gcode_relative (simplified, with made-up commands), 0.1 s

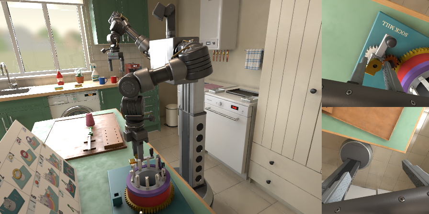R 371 -228 347, 0 0 -100, 50 -87 0, 110. L 476 489 79, 0 0 -100, -11 99 0, 34. Base. Camera 653 1111 482, -40 -87 -31, -90 43 -4

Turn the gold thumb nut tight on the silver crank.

T2 G91 G1 X-0.4 Y0.0 Z-0.1 A0.0 B0.0 C2.4 S34.3
